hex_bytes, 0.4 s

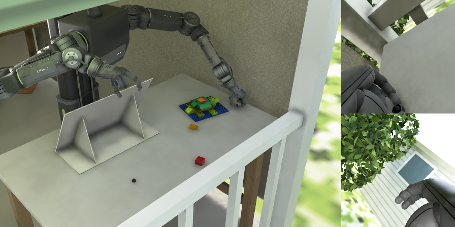R -138 662 1154, 48 87 -14, 83 -50 -24, 69, tips 13 -1 104, 20 80 105, 5 80 105, -8 34 55, -18 33 50. L 327 1064 1696, 0 100 0, -94 0 35, 5, tips 15 -25 91, 15 -49 91, 6 -37 55, -8 -35 49, -18 -34 45. Base. Camera 1077, 0 55 84, 100 0 0

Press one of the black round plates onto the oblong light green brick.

8008008008008008002568008008008008008008008008008008008008008008007FD80286C800800800FFF7FF81A8028037EB80880080081B801810812801800813800800800
